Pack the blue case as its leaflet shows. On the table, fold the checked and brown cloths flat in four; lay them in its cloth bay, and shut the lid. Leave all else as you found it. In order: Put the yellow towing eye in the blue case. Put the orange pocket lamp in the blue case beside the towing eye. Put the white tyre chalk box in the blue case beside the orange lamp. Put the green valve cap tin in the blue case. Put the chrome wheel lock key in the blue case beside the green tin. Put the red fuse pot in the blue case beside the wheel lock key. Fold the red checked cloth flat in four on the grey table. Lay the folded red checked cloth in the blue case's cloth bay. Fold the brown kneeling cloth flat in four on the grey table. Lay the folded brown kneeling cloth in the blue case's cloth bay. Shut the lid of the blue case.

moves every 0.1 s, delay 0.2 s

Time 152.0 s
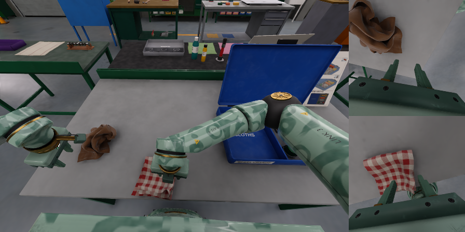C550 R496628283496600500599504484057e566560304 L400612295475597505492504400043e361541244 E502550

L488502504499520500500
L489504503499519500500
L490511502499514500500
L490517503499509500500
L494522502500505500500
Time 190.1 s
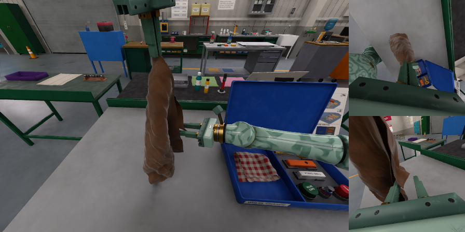C538 R508587341413527542543500590021e613554279 L490519332507599513564486576002e427496296 E504538

hold
R500500499499501500493
R500500499499501501493
R500499499499500501495
hold
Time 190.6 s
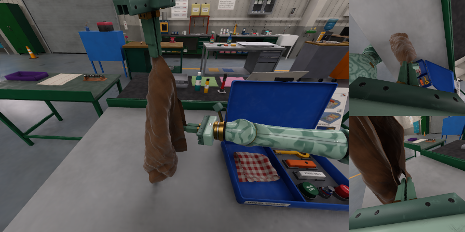C538 R507586341414527542544501590002e613552280 L490519332507599513564486576002e427496296 E504538

hold
R500500500499500500500
hold
hold
hold
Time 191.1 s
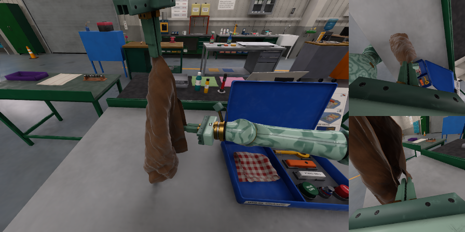C538 R508586341413527542544503590002e613553280 L490519332507599513564486576002e427496296 E504538

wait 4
R500499500 L500499500501500500500
R503494501500500497500 L498499502501504500500
R506488503500500494500 L495499505501508501500
R510482506500500491500 L492498509502513502500
R513479507500500488500 L490498512503516503500
R515477508501500487500 L490498513504518503500
R515477508501500487500 L491498512504519503500
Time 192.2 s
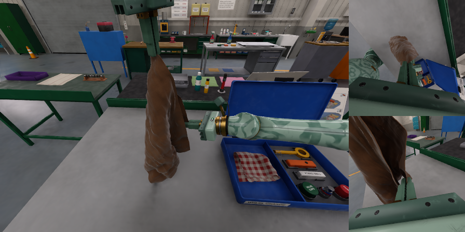C538 R511581343416535542544499590002e612537281 L487518335507599514574486566002e426495295 E504538

R514479509500500487500 L492499511503518503500
R514479509500500486500 L492499512503518503500
R514478509500500486500 L490499514503518503500
R514476509500499487500 L489499515503519504500
R514477509500499487500 L489501516503519504500
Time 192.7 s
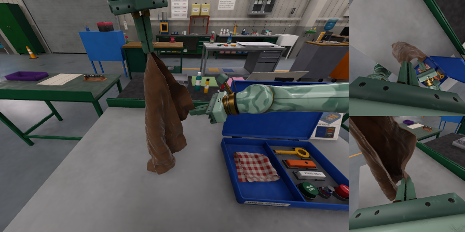C538 R518569348426553542542488590002e609515278 L483518342507598517592487537002e425495294 E504538

R514478509501499487500 L491502515504518504500
R513480509501499487500 L492502514504518504500
R512481509500499487500 L492502514503519504500
R511481509500499487500 L493503513503518504500
R511481510500499487500 L494504514503518504500
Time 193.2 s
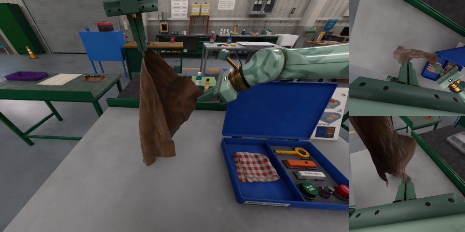C538 R525559352438567540538480591002e605506276 L479519349506598520599492507002e425495295 E504538

R511482509499498487500 L494504513503518504500
R511483509499498487500 L494505513503519504500
R510483509499498488500 L494506514503519504500
R510483510500499488500e477485502 L494507515503518504500
R510483511500498487500e475487503 L495509515504518505500
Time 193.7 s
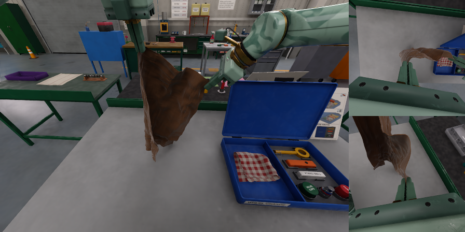C538 R532549358456581537529474592002e594497277 L475521357507597523596500471002e425497296 E504538

R510483511500498487500e477492506 L495510515504518505500
R509485510499498487500e479498508 L496509514503518505500
R508488508499498487500e478498508 L497508513503518505500
R508490508498498487500e477500509 L498508512503518505500
R507489508498498488500e477501509 L497508511503518505500
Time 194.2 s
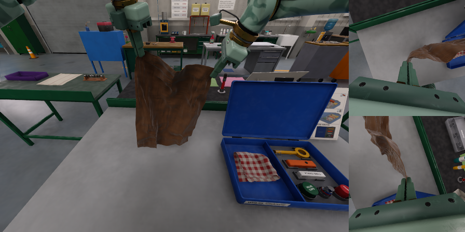C538 R536541363472589535520470593002e585494279 L473526365507596525583509444002e426500298 E504538

R507489508499498488500e476502510 L497509511503518505500
R507489508499498488500e475503509 L497509512503517505500
R506490507499498489500e477504508 L498507510503514504500
R504492505499499492500e481504506 L499505507502511503500
R502496502e490503504 L499503503501506502500
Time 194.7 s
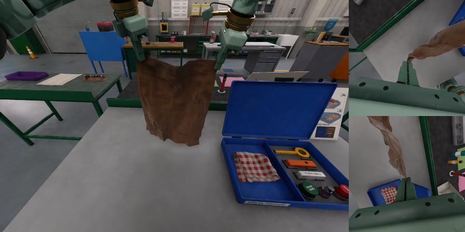C538 R541535367492595530509470595002e571495285 L471531372507596528557519420002e428503300 E504538

hold
hold
hold
hold
hold
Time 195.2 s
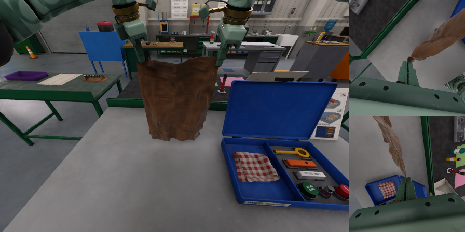C538 R542534369497595530507471595002e568495286 L471532373507595529551522416002e428504301 E504538

hold
hold
hold
hold
hold
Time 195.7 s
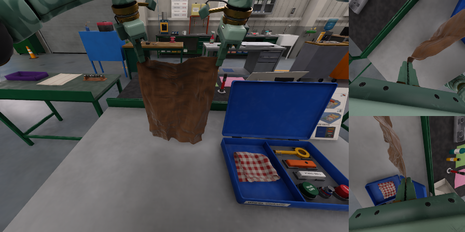C538 R542534369497595530507471595002e568495286 L471532373507595529551522417002e428504301 E504538

hold
hold
hold
hold
hold
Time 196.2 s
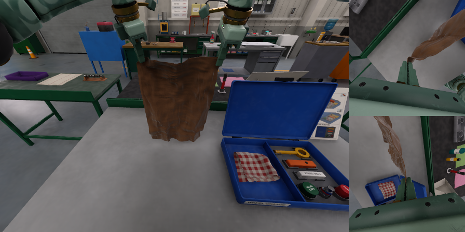C538 R542534369497595530507471595002e568495286 L471532373507595529551522417002e428504301 E504538

hold
hold
hold
hold
hold
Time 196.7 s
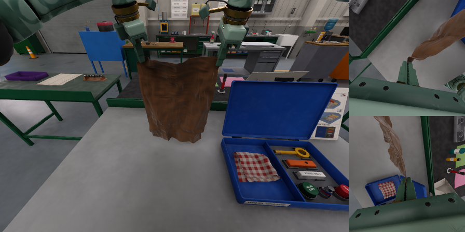C538 R542534369497595530507471595002e568495286 L471532373507595529551522417002e428504301 E504538

hold
hold
hold
R502508490 L500507490
R504517479499500500500 L500516479499501500500
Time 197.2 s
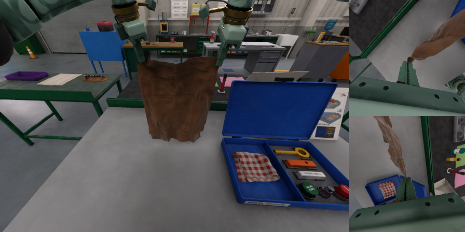C538 R542534369497595530507471595002e568495286 L471532373507595529551522417002e428504301 E504538

R504523467 L500522468
R503525460498499500500 L500524461498500500500
R502525456 L499524456497500500500
R501523455497500500500 L499523454496500500500
R499520454496500500500 L498521453
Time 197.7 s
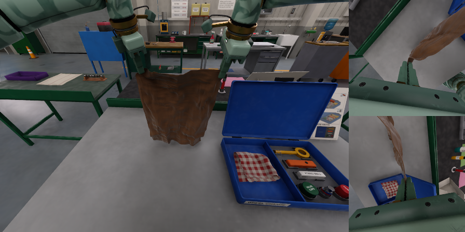C538 R543544355497596528507472596002e585491277 L471542360507596528551521416002e411507298 E504538

R498519452496500500500 L497520453496500500500
R497518452495500500500e522502487 L497518453495500500500
R498518451494500500500e520505490 L498518452493500500500
R498518452492500500500 L498518452492501501500
R498518452491500500500 L498517451491501501500
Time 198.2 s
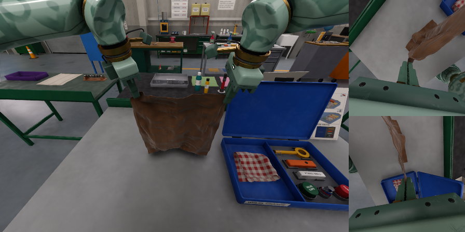C538 R541554331496597523507477597002e596490269 L469552336507597523551516415002e399511294 E504538

R497517451491500500500 L497517451492500501500
R498517451492500500500 L497517451491500501500
R498518451491500500500 L497518452491500500500
R498520452490499501500e508503496 L498519452491500500500
R497522453489500501500 L498522453490500501500
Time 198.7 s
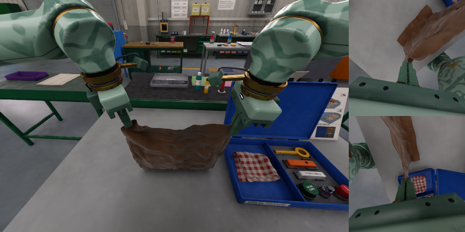C538 R540563309496599512508489599002e602491265 L468560314506599511550507414002e394514292 E504538

R497524454488500500500 L497524455488500501500
R498527455487500500500 L498527456486500501500
R498529458485500501500 L498529458484500501500
R498533461483500501500 L498533461483500501500
R498536466484500501500 L498536466484500500500
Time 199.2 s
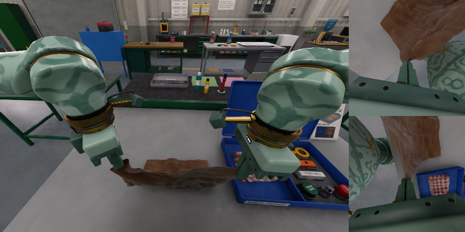C538 R538576282495599491507510599002e605497268 L466574288504599490551490414002e391524293 E504538

R498540476489500501500e495521523 L499541477488500500500
R499543488494500501500e491521523 L499544489494500500500
R500543504499500501500 L500543505499500500500
R501538520503500500500 L501538520503500500500
R502524536507500500500e496515511 L502525536508500499500
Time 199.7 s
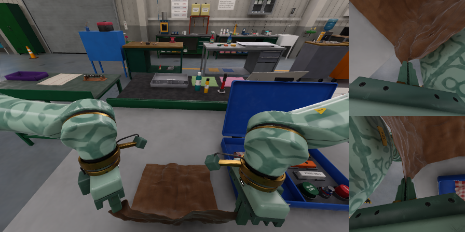C538 R537597270493595471507530595002e602508280 L465595275503595470551473418002e391539296 E504538

R503510547511500499500e502509504 L503511546512500499500
R503504553515500499500 L503504551515500499500
R503505552515500499500 L503504550515500499500
R502505545513500499500e498505504 L502505545513500499500
R501504535511500500500e502509503 L502504535510500500500
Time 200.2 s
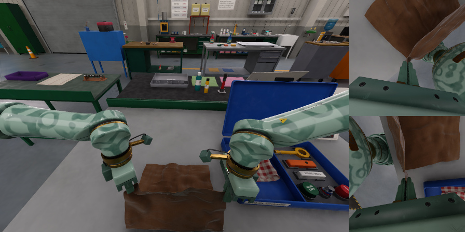C538 R539607291494599487507513599002e600513284 L466605296504599486550486415002e392539297 E504538

R501502520507500500500e504506501 L502502519507500500500
L501500506
L500499500
hold
hold
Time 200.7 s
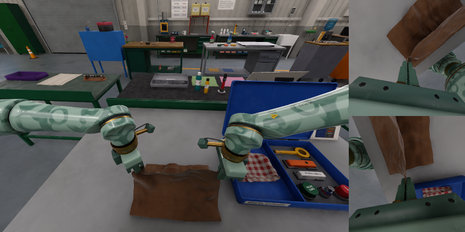C538 R540609303495600499507502600002e600516285 L467607308505600499550496414002e394539298 E504538

hold
hold
hold
hold
R501509509501500499500 L501509508500500501500
R502518519501500498500 L501520517501500502500
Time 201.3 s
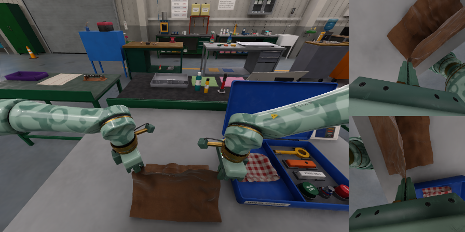C538 R540609303495600499507502600002e601516285 L467606308505600499550496414002e394539298 E504538

R502527527501500498500 L501529524501500503500
R502531529502500497500 L502533526502500503500
R503531526e493531512 L502532523
R502528521 L501529519502500501500
R502525517501500500500 L501526514
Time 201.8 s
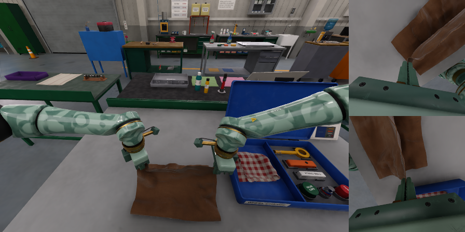C538 R541622315500600500507500600002e595525291 L468621319501600500550499414002e400546302 E504538

R501524514 L501525513
R501524512 L500525512501500500500
R501524511 L501525510
R501522511e495522504 L501524509
R500520509501500500529e497521502 L501521508501500500529
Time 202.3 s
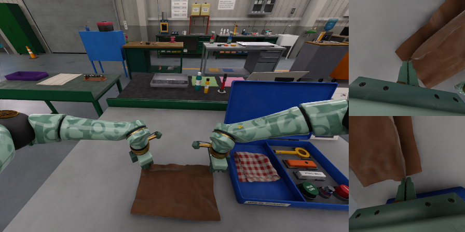C538 R542635323500600500507500600002e592536294 L469634326500600501551500414002e404553303 E504538

R500512505e500515500 L500512504
L500504500
L500500500500500500500
hold
R500500500 L500499500
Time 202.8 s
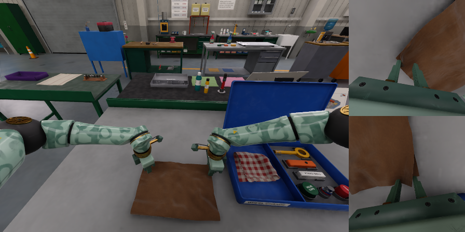C538 R542641325500600501507499600031e592543295 L469641328500600501550501414031e407557304 E504538

L500499500501500500500
R500499502504500500500 L498499502504500502500
R500499505508500500500 L497500504507500505500
R500500509513500500500 L495499506510500508500
R501500511516500500500e507503497 L494499508512500509500
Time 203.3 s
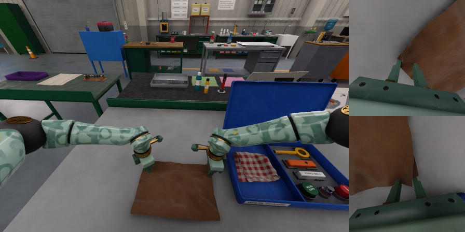C538 R542641326500600506507494600031e592542295 L469641329497600506550507414031e407556304 E504538

R500500511516500500500e509509496 L494500509513500509500
R500501511513500500500e506510497 L494501509511500508500
R500504517509500500500 L491504513508500505500
R499504521506500500500 L488504516505500503500
R499494516506500500500 L490495513504500503500
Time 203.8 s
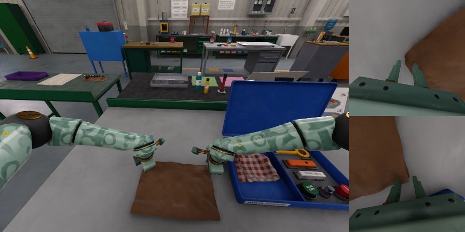C538 R542642332501596529507471596031e595545293 L466641334484596524548529417031e411554306 E504538

R500481508507500500500 L495482506505500504500
R501474499507500500500 L501474499506500504500
R501476494506500500500 L504476494505500504500
R500485495 L503485495
hold
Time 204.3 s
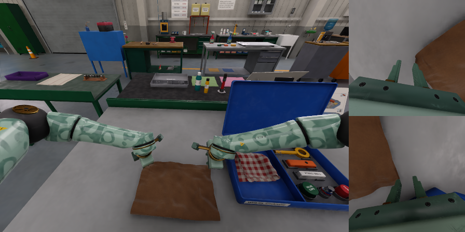C538 R542635337501592539507461592031e595543293 L463634338479592533546539420031e411550307 E504538

hold
hold
R500499499 E498502
E482518
E457544
E433569
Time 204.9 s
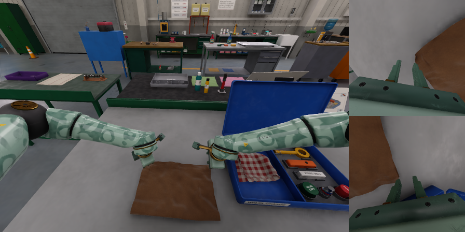C538 R542632336501591541506459591031e597541293 L463632337477591534546541421031e412548307 E504538

E426576
E442559
hold
hold
hold
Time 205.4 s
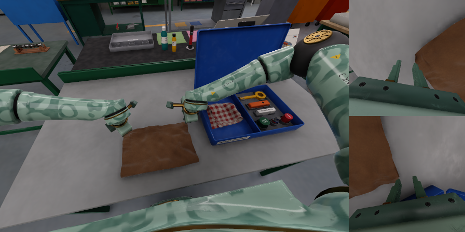C556 R508627348488591539479459589031e573535323 L433626325468591525567541438031e393542281 E487556

hold
hold
hold
R500500499499504501500 L505498498500504500500
R500500499497509501503 L512496497498508499500
R501500499495514502500 L519497496497513499500
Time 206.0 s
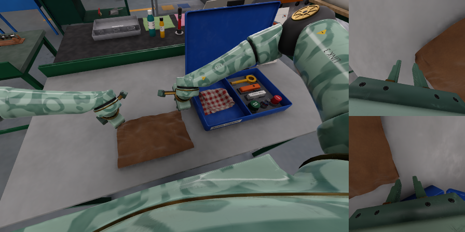C558 R505626349487591539476459588031e570534325 L430626323468591524569541440031e391541278 E485558

R501500499495516503500 L524499495496517498500
R502500499494518503500 L526500493496519498500
R501500498494518503500 L527499493496519498500
R501500498494518503500 L527499493496518498500
R501500498494518503503 L527500493495518498500
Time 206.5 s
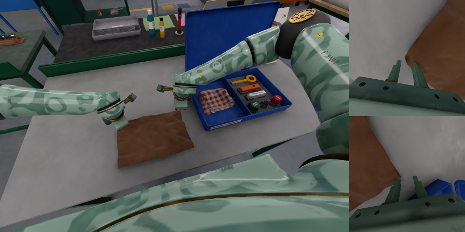C558 R505626348492594534500466594034e570536325 L440625321476593527554536423031e393540280 E485558

R501500498494518503500 L527500493495519498500
R501500497494518503503 L527500493496519498500
R501500497494518503500 L526499492496519498500
R501500498494518503500 L527499492496518498500
R501500498494518503500 L527500493495518498500
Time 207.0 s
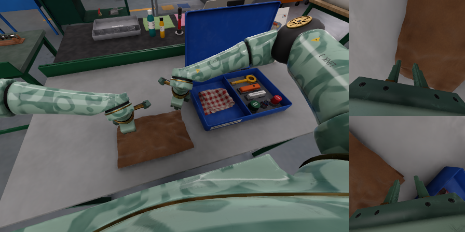C558 R506627347497597524535479591038e570540325 L455625317489596525522527406031e399540284 E485558

R500500497494518503500 L527500493495518498500
R500499497494518504500 L527500493496519498500
R500500497494518503504e502503499 L526499492496519498500
R500500497494518503500 L527499492496519499500
R500500497494518503500 L527499492496518500503
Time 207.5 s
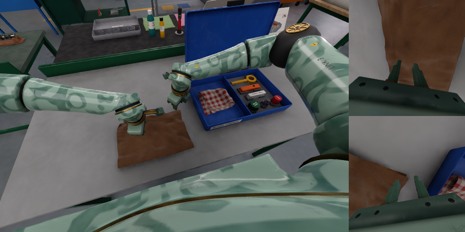C558 R506627346498599515562489578038e571542325 L467625313498598520494520402031e404540287 E485558

R501500497494518503500 L526500492496518502500
R501499497494518503500 L526499492496519503505
R500499497494518503500 L526500492496519503500
R499500497494518504504 L527500493496518503500
R499500497494518504500 L527499493497518503500
